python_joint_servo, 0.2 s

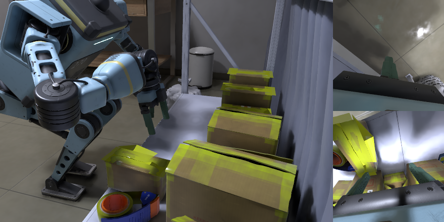R joints 108 52 -68 129 61 -96 79, 524 -219 495, 24 -3 -97, 15 99 1, 110. L joints 53 56 -50 129 38 -85 89, 355 257 294, -2 -2 -100, -50 87 -1, 0. Torso joints 31. Base. Camera 741 -1019 899, -21 89 -40, 97 23 0
right.servo_j([1.884, 0.900, -1.195, 2.251, 1.059, -1.682, 1.385])
right.gripper.move(0.110)
left.servo_j([0.920, 0.969, -0.880, 2.255, 0.659, -1.476, 1.557])
left.gripper.move(0.000)
torso.move(0.031)
base.move(0.000, 0.000, 0.000)

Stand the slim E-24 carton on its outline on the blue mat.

right.servo_j([1.885, 0.899, -1.195, 2.251, 1.059, -1.684, 1.386])
left.servo_j([0.920, 0.970, -0.879, 2.256, 0.659, -1.474, 1.557])
base.move(-0.008, -0.026, -0.024)
